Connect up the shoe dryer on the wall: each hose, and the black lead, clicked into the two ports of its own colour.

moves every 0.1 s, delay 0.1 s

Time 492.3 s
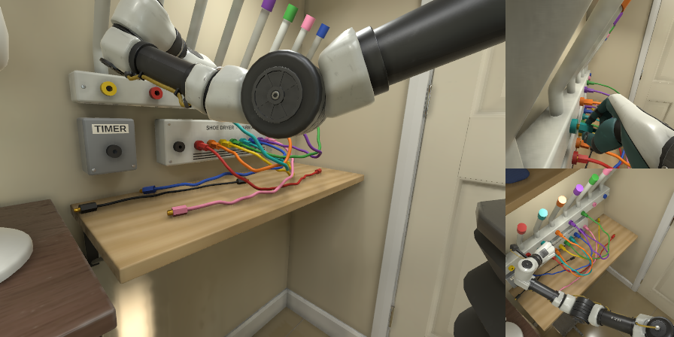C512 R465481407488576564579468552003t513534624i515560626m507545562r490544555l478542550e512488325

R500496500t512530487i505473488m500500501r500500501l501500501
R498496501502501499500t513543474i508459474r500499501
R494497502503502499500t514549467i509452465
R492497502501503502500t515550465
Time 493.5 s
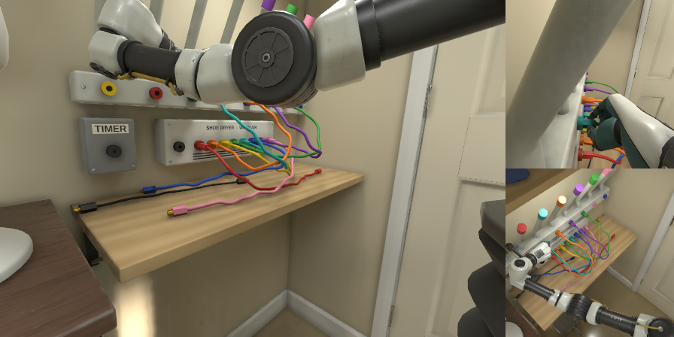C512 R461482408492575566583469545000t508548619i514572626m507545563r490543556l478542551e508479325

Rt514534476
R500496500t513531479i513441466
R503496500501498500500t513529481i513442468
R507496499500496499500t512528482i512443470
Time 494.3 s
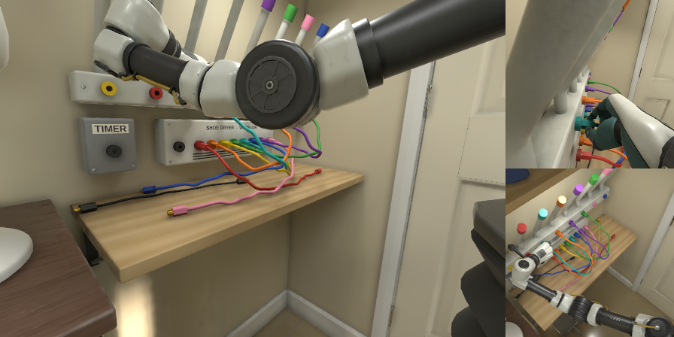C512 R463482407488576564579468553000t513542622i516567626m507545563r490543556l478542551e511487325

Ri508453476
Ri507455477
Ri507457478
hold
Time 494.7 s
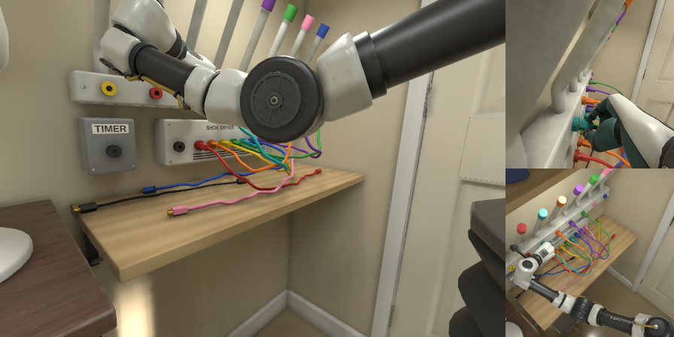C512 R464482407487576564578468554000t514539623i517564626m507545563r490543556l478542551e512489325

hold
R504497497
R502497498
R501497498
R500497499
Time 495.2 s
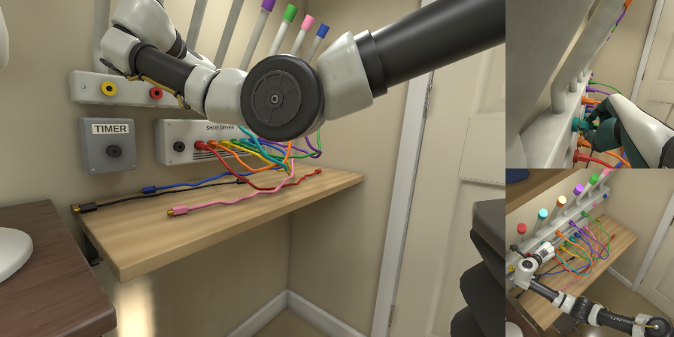C512 R464482407487576564578468554000t513539623i516564626m507545563r490543556l478542551e512488325

Rt508537479i507459479
hold
hold
R499497499502502499500t511545468i510451470
R496497499504503499500t512547465i511450467
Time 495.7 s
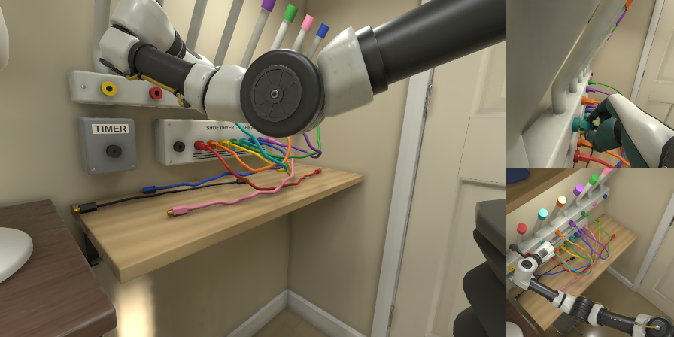C512 R464482408488576564578467553000t512540623i516564627m507545563r490543556l478542551e512487325

R494497500501504502500i511449467
R493497501498505505500t513544467i512447466
R492497501498505504500t514539470i513443464
R492498501501504501500t515537472i513441463
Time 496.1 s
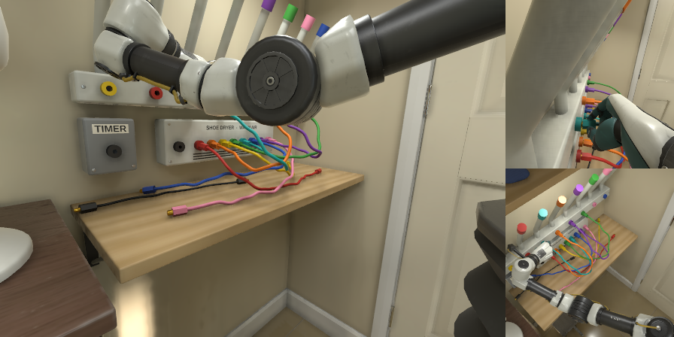C512 R462482408490575565583470547000t508548619i514571626m507545563r490543556l478542551e509481325

R493499500t516535474i514440463
R495498500502500499500
Rt516532476i515438462
hold
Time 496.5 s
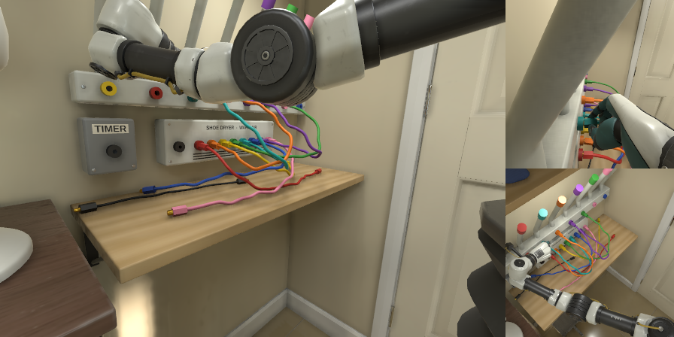C512 R461482408493574567584468545000t508551618i514574626m507545563r490543556l478542551e508478325

hold
R495497500500499503500
R494498500500500504500
R492498499501501504500
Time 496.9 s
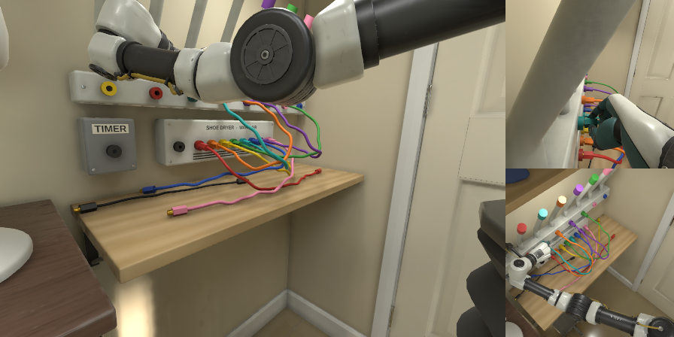C512 R461482408492574567584469544000t508551618i514574626m507545563r490543556l478542551e508477325

R490499499502501503500
R491498499t516530478i516436462
R493497500502498501500t513529479i515435463
R494497500
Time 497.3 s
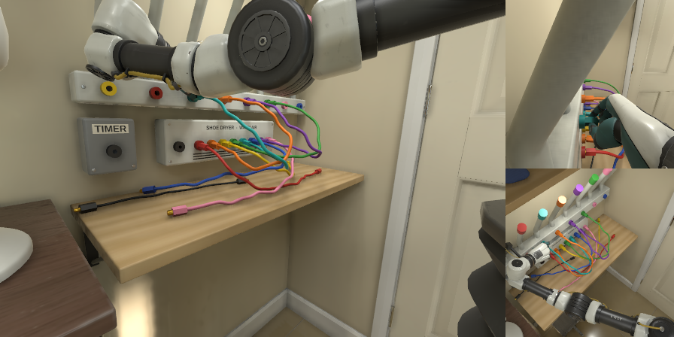C512 R460482408492573568587471541000t509553617i513577626m507545563r490543556l478542551e507475325

hold
hold
R497496500t507515492i506461490
R501496501t500499500i500499500
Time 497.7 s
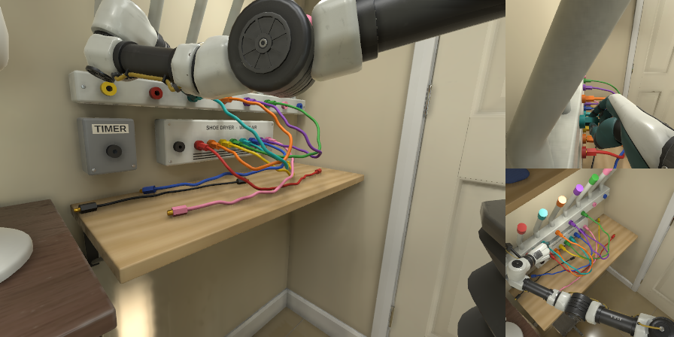C512 R460482408491572569586471541000t507552618i513576626m507545563r490543556l478542551e507476325

R504496502i500501500
R507496502500499500500
R511495502
R513495502t508490505i502495499m499498511r500497510l501497508
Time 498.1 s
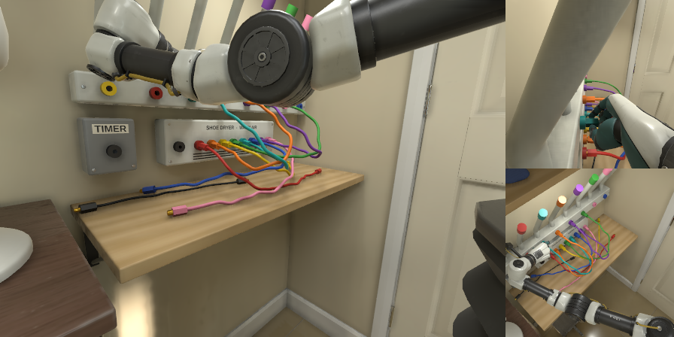C512 R461481408490572568586471543000t506547619i513578626m507545563r490543556l478542551e508479325

R511496502t510495504i503488498m499498510r500497509l501497507
R508496501t509505499i503482496m500500505r500499504l500499503
R506495497t508518493i503478494m500500497r500500497l500501498
R508492493500499499500t506487502i499498502m500500502r500500502l500500502
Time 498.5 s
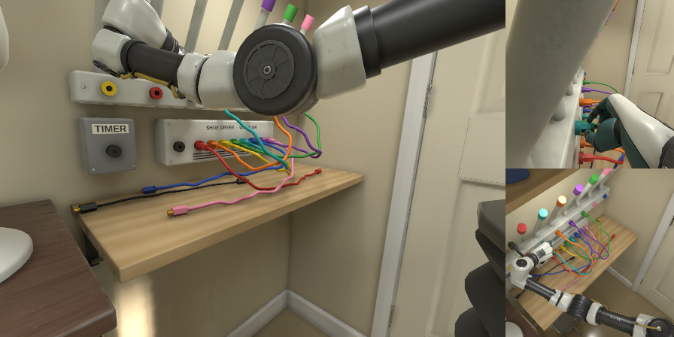C512 R463480408490572568586471543000t510539623i516565623m506544570r490541562l479540556e510482325

R513486487500497495500t507484502r500500502l501499503
R517482481499493491500t507484501i498503502m500500503r500500503
R520483480498490487500t501494500m500501502r500500502l500500501
R520487484498488484500t499502500
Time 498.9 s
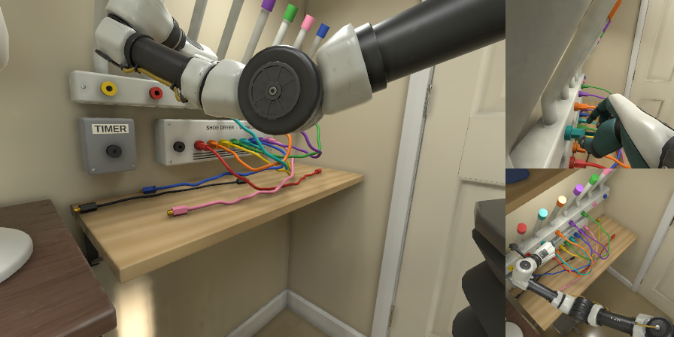C512 R469476403492574567579464549016t517523624i515566626m506543573r490541565l479539559e512489323

R521491490498487482500t498504500
R521494493498487482500
R522496496497487482500t499502500
R521497498497487483500
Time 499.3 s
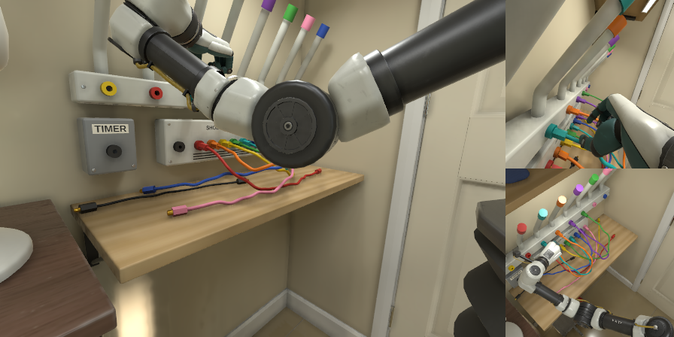C512 R476474400498578563560451563013t516527624i515566626m506544574r490541566l479539559e516498322

R520498499498487483500
R519499500498487483500
R519500500498487482500
R518500501497487482500
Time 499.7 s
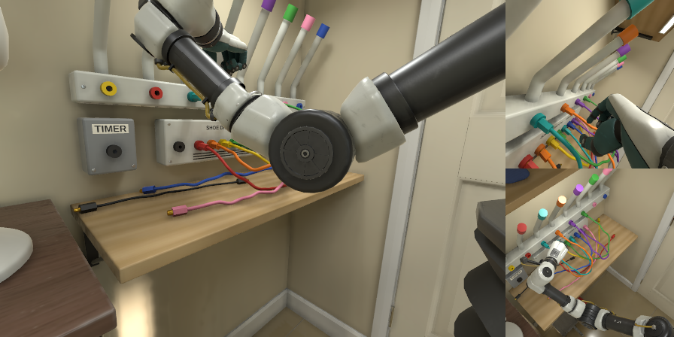C512 R485474400506580560533442574012t515528624i515566626m506544574r490541566l479539559e522504323

R518501501498487483500
R517501501498487483500
R518502501498487483500
R517501501497487483500
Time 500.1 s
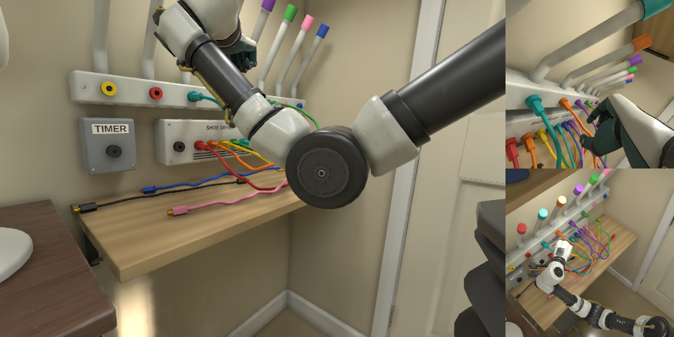C512 R491475401514580559507440580012t515528624i515566626m506544574r490541566l479539559e528509325

R517501501497487483500
R517502501498487483500
R518502502498487483500
R518502502498487483500
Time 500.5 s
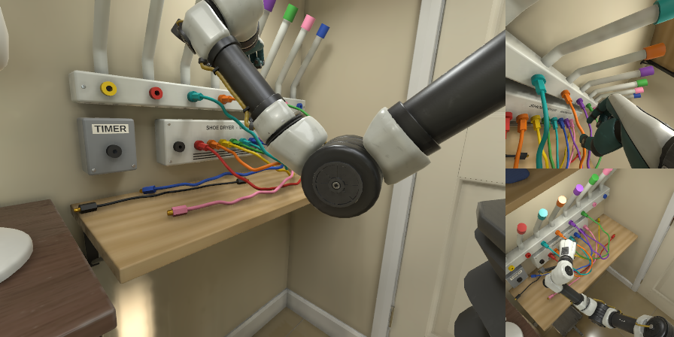C512 R498476402521578559481444581012t515528624i515566626m506544574r490541566l479539559e534513328

R518502503498487482500
R518503503498486482500
R519503503498487483500
R520503503497487483500
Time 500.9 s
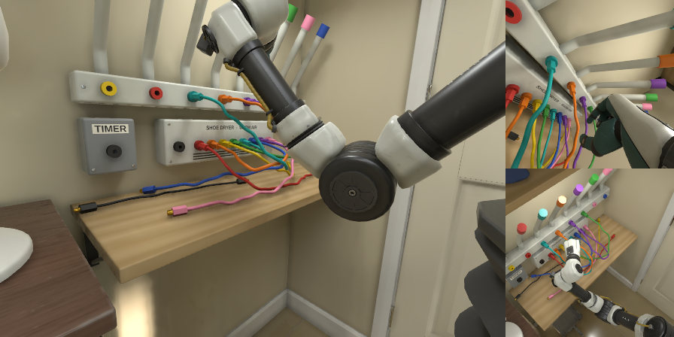C512 R504478403527575560458453577012t515528624i515566626m506544574r490541566l479539559e542515333

R520503503497488484500
R520503503498488484500
R519503503498489486500
R519503503498490488500
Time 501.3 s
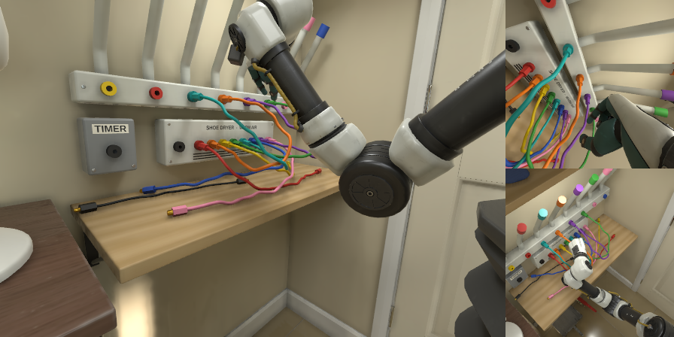C512 R512480405533570563436468570012t515528624i515566626m506544574r490541566l479539559e553516340

R517502503499492490500
R515502502499494491500
R512501501499495493500
R509499500499497496500
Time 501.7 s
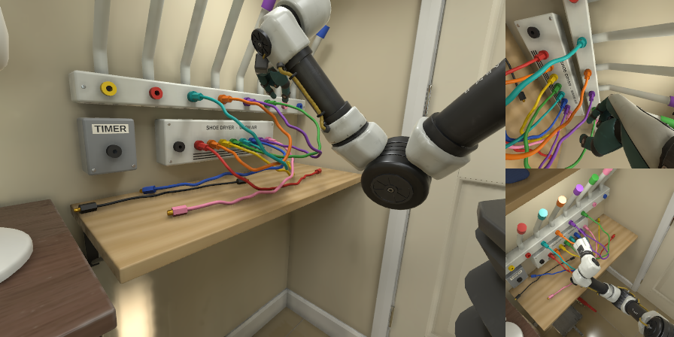C512 R518481406535568564428476565012t515528624i515566626m506544574r490541566l479539559e563514346

R505499499500498498500
hold
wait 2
B500499500
B498494500
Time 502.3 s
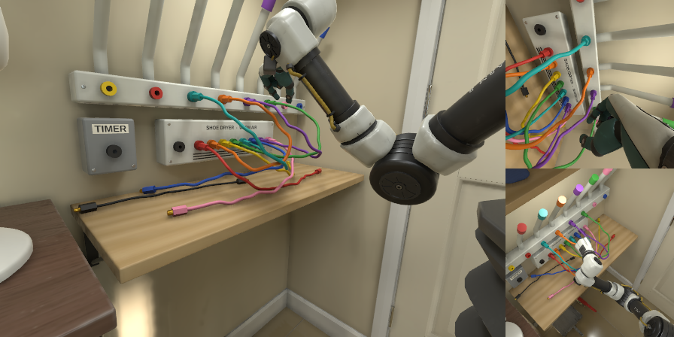C512 R519481406536567565427477564012t515528624i515566626m506544574r490541566l479539559e566514348

B495487500
B493480499
B491474499
B489468499
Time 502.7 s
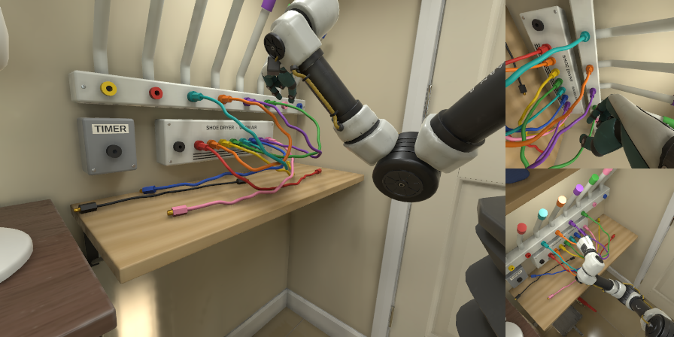C512 R524481412536567565427477564012t515528624i515566626m506544574r490541566l479539559e573513354

B487463499
B486459498
B485456498
B484454498
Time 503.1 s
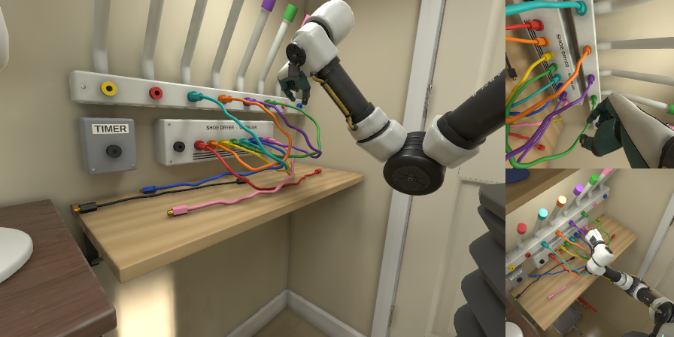C512 R537481425536567565427477565012t515528624i515566626m506544574r490541566l479539559e585513366

B483453499
B483452498
B484453498
B484454498
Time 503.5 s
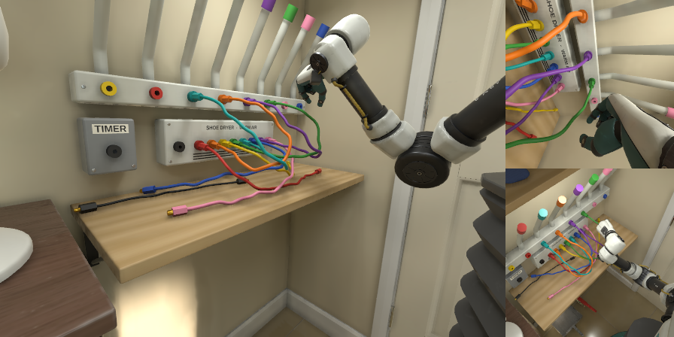C512 R552481440536567564428477565012t515528624i515566626m506544574r490541566l479539559e599514381

R500498499 B485458499
B486461499
B489467499
B490472499
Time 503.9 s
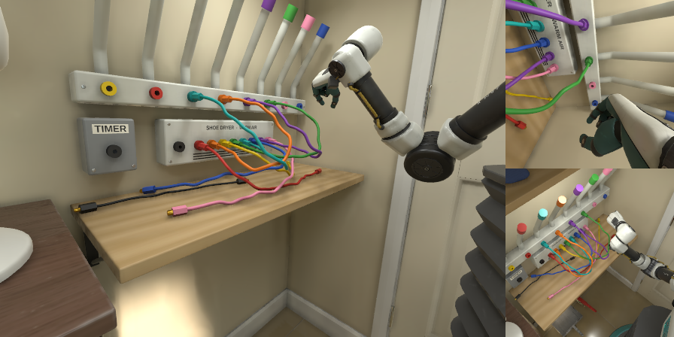C512 R563481451536568564428477565012t515528624i515566626m506544574r490541566l479539559e611514393

B492478499
B494484499
B497491500
hold
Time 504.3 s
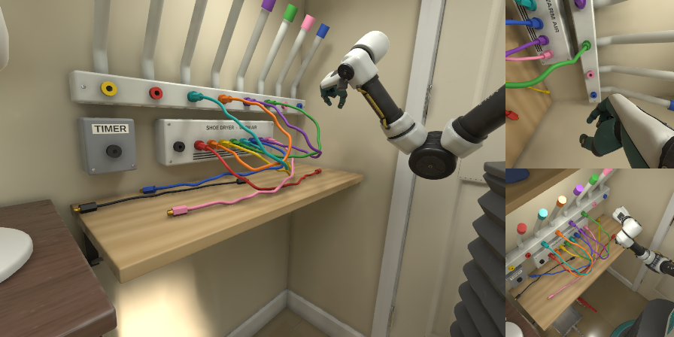C512 R570481458536568564428477565012t515528624i515566626m506544574r490541566l479539559e616514398

hold
hold
hold
hold
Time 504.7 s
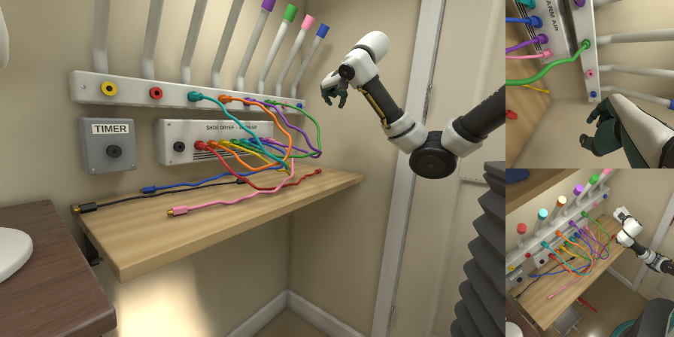C512 R569481458537567564428477565012t515528624i515566626m506544574r490541566l479539559e616514399

R500503500
R498510500500499499500
R496523502499497496500
R496533505499495494500
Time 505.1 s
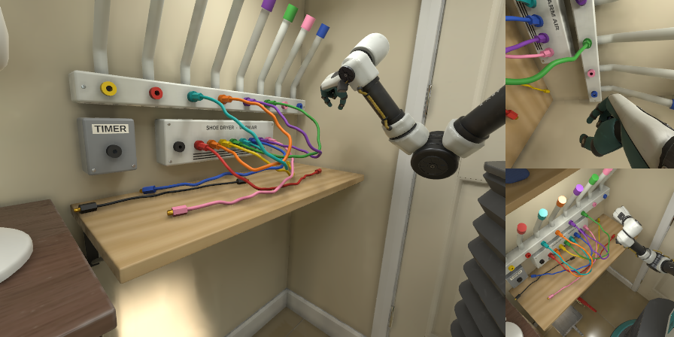C512 R569485458537567564427478564012t515528624i515566626m506544574r490541566l479539559e619515397

R496543508499492491500
R495550509499490490500
R494553509498489488500
R493553508498489488500
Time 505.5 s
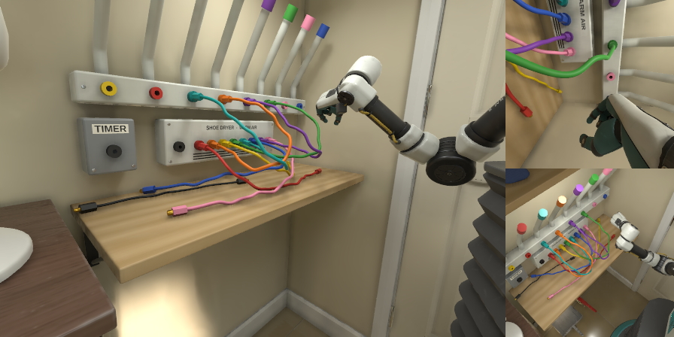C512 R567500462538564567419488557012t515528624i515566626m506544574r490541566l479539559e629519394

R491552507498490487500
R489552505498491488500
R489547504498492490500
R490541503499493493500
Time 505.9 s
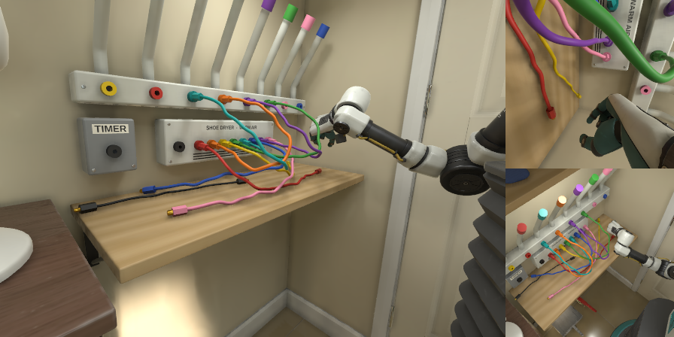C512 R564521465539560569412503547012t515528624i515566626m506544574r490541566l479539559e629523388

R493528502500496496500
R495518501500498498500
R498507500500499499500
R499502499
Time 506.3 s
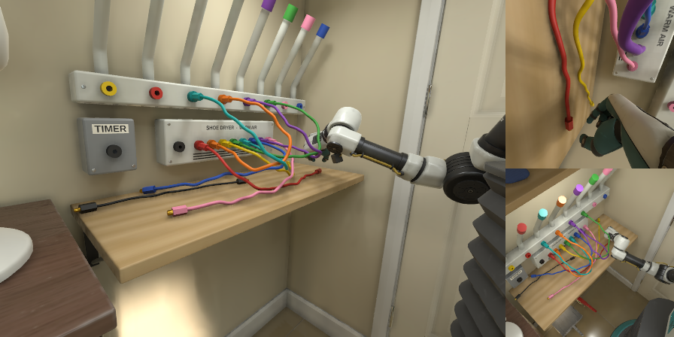C512 R561531466539559571410509543012t515528624i515566626m506544574r490541566l479539559e627525385

hold
hold
hold
R501502500500501500500
R502508501
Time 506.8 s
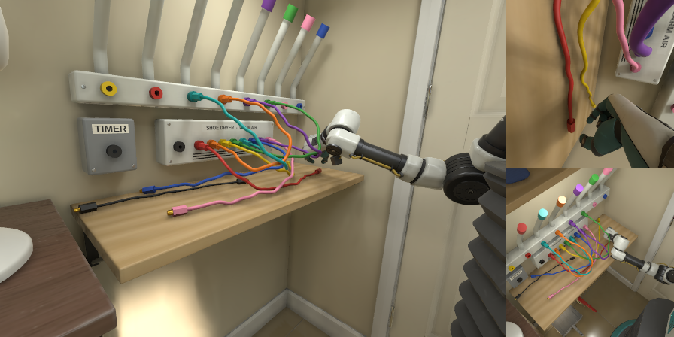C512 R561532466539558571410509542012t515528624i515566626m506544574r490541566l479539559e627526384

R503516501500502500500
R503520501
R502519500500501500500
R501514500
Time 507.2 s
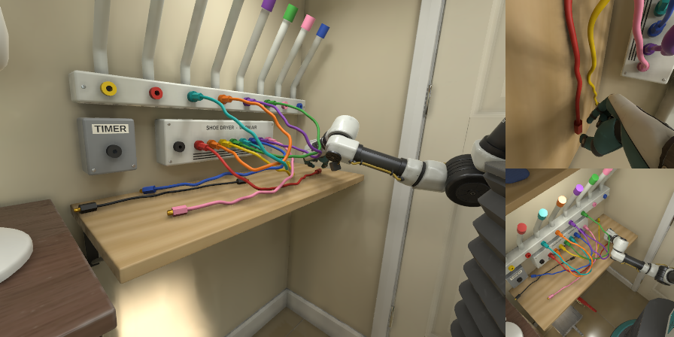C512 R562538467541559570411509544012t515528624i515566626m506544574r490541566l479539559e628527382

hold
hold
hold
Rt500505500i501493500
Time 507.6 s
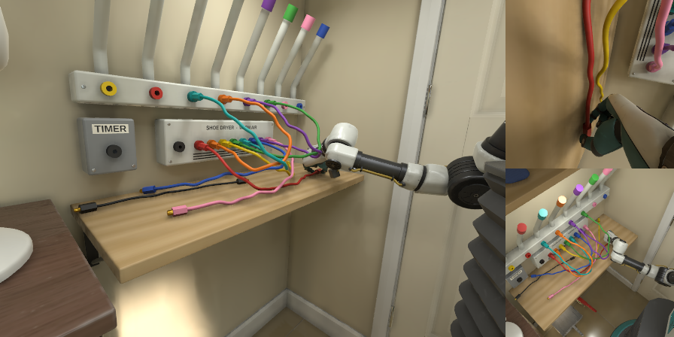C512 R562541467541559570411509544012t515528624i515566626m506544574r490541566l479539559e628527382

R500499499
Rt500505500i501493500
Rt500501500i500497499
Rt501511496i502487495m500500498r500500499l500500499
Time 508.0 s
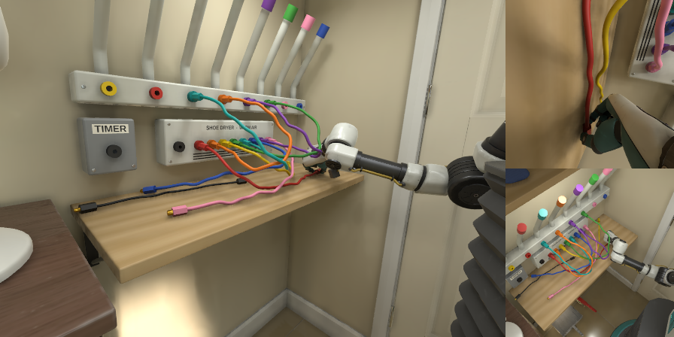C512 R562541467541558570411509544006t515531625i515561626m506544574r490541566l479539559e628527382

Rt502523491i504476490m500500497r500500497l501500497
Rt504531486i506470485
Rm500500497r500500497l501501497
Rt504529488m500500497r500500497l501501497
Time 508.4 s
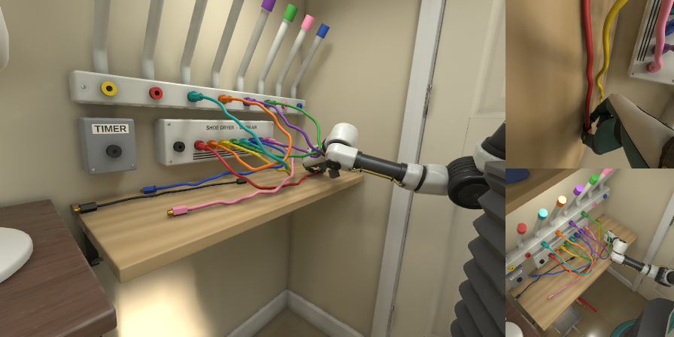C512 R562542467541559570411509544003t515534624i516560625m506544571r490541563l479539556e628527382

Rt504528488m500500497r500500497
R501498498m500500497r500500497l500500498
R501494498
R501488499m500500497r500501497l500500498
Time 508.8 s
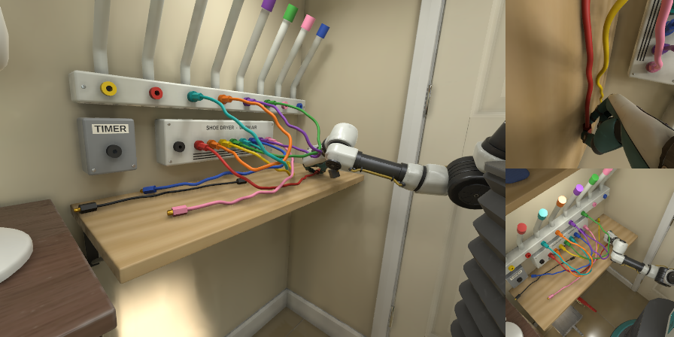C512 R562541467541559570411510544003t515534624i516559625m506544568r490540559l479540553e628527382

R500478500t503522492i504477491m500500497
R500472499t502513496i502485495m500500497r500501497l500501498
R500473499t502512496i501486495m500500497r499501498
R500480499l500501499
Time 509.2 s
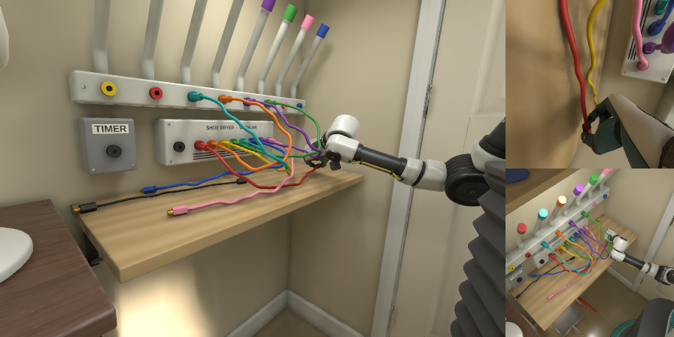C512 R562533467541559570411509544004t515533624i516560626m506544564r490542557l479541551e628526384

R500488499t502513496m500501498r499501499l500501499
hold
R501497499
hold
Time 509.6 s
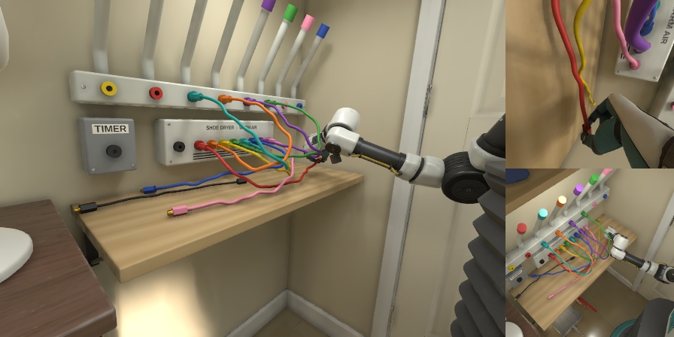C512 R562531467541559570411509544005t515532624i516559625m507545562r490542556l478541550e627525385

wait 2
R518503495500499500500
R536508491500498500500
R550511489500496500500
R547510489500496500500t503517494i503484494r500501500
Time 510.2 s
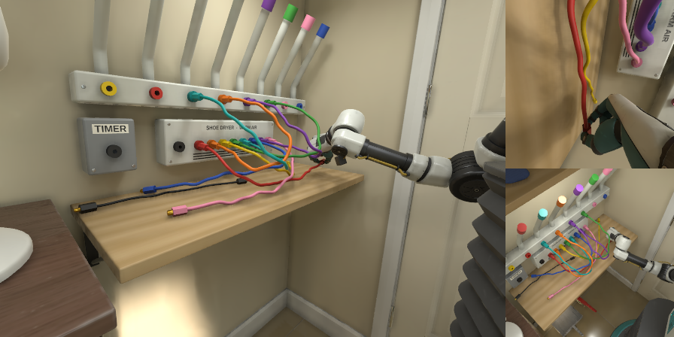C512 R570533465540559571410509543005t515532624i516559625m507545562r490542556l478541550e644522388

R534512492500497500500t503520493i503481493
R520514495t503523491i504478491
R509513498t503525490i505475489
R504510499t502523491i504476489
